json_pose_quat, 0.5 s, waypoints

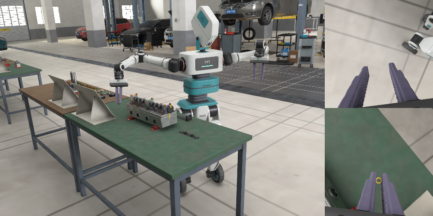R 125 -722 180, 38 -19 -90, -42 -91 1, 12. L 345 335 272, 0 0 -100, -72 -70 0, 44. Base. Camera 2135 -1108 763, -90 32 -30, 35 93 -5
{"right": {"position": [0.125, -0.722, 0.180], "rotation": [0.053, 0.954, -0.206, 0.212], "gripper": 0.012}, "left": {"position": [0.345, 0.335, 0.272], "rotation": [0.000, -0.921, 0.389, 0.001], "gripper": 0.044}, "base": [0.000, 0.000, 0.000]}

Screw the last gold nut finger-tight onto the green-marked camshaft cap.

{"right": {"position": [0.146, -0.632, 0.208], "rotation": [-0.052, 0.949, 0.228, 0.210], "gripper": 0.000}}
